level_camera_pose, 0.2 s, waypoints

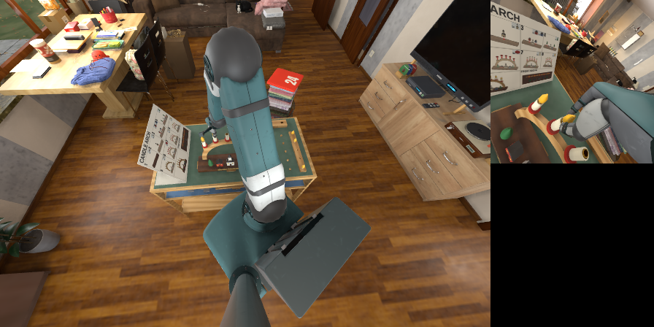R -166 672 566, 0 100 0, -44 0 90, 8, tips 16 30 124, 15 62 126, 6 45 70. Base. Camera 1709, 0 87 50, 100 0 0
R458668392500600500456500590008t500500500i500500500m500500500 B500500500

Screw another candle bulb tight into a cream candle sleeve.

R459668392500600500456500590011t492499500i507501500
